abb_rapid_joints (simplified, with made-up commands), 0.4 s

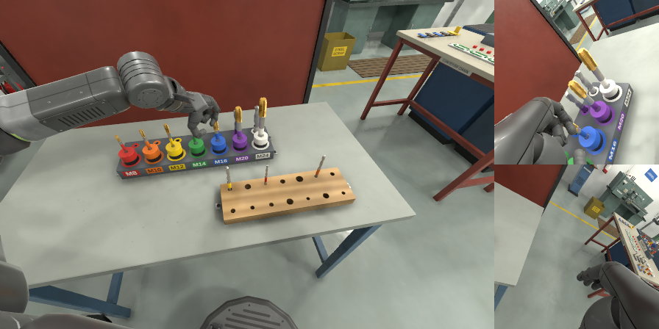R joints -39 87 91 102 92 -102 9, 327 -508 354, 0 0 -100, 100 0 0, 96, tips 15 -12 123, 21 106 124, 4 106 125, -13 107 122, -28 104 102. L joints 93 59 -83 114 68 -64 40, 502 203 172, 6 -2 -100, -94 33 -7, 11, tips 17 -28 106, 17 -66 108, 7 -43 74, -10 -40 65, -22 -39 58. Torso joints 290. Base. Head 11 46. Camera 90 14 528, 65 13 -75, 18 -98 -1
T_ROB_R: MoveAbsJ [-39.3,87.0,90.7,102.2,92.0,-101.7,9.5], v10, fine, tool0;
T_ROB_R: g_MoveTo 96.0;
T_ROB_R: Set_thumb [14.9,-12.0,123.1];
T_ROB_R: Set_index [21.1,105.6,124.2];
T_ROB_R: Set_middle [3.9,106.3,125.3];
T_ROB_R: Set_ring [-12.5,106.7,121.6];
T_ROB_R: Set_little [-28.2,104.4,102.2];
T_ROB_L: MoveAbsJ [93.1,58.7,-83.3,113.8,68.1,-63.8,40.5], v10, fine, tool0;
T_ROB_L: g_MoveTo 11.2;
T_ROB_L: Set_thumb [17.4,-28.4,106.5];
T_ROB_L: Set_index [17.4,-65.8,107.8];
T_ROB_L: Set_middle [6.6,-43.5,73.6];
T_ROB_L: Set_ring [-10.0,-40.4,65.4];
T_ROB_L: Set_little [-21.7,-39.5,58.2];
Set_torso [290.2];
Set_base [0.0,0.0,0.0];
Set_head [10.5,46.2];

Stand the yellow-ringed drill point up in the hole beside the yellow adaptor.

T_ROB_R: MoveAbsJ [-39.4,86.9,90.6,102.4,92.0,-101.5,9.5], v10, fine, tool0;
T_ROB_L: MoveAbsJ [92.1,58.3,-84.4,126.9,66.8,-61.7,42.0], v300, fine, tool0;
T_ROB_L: Set_thumb [17.4,-28.5,106.4];
T_ROB_L: Set_index [17.1,-65.8,107.7];
T_ROB_L: Set_middle [6.6,-43.5,73.7];
T_ROB_L: Set_ring [-9.9,-40.0,65.1];
T_ROB_L: Set_little [-20.9,-39.5,59.5];
Set_torso [291.2];
